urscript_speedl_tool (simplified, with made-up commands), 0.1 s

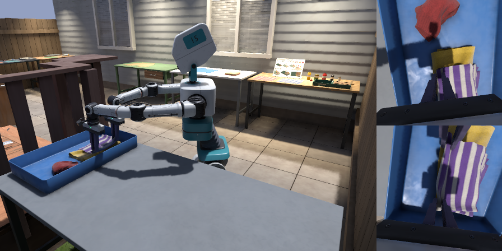R -486 682 1512, -9 99 5, -87 -10 47, 16. L -568 682 1361, -9 99 5, -88 -11 47, 16. Base. Camera 739, 0 37 93, 100 1 0

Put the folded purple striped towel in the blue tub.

right: speedl(in_tool([0.001, -0.004, -0.005, 0.00, 0.00, 0.00]), a=5)
right: rq_move(143)
left: speedl(in_tool([0.001, -0.004, -0.005, 0.00, 0.00, 0.00]), a=5)
left: rq_move(144)
set_base([0.000, 0.000, 0.00])
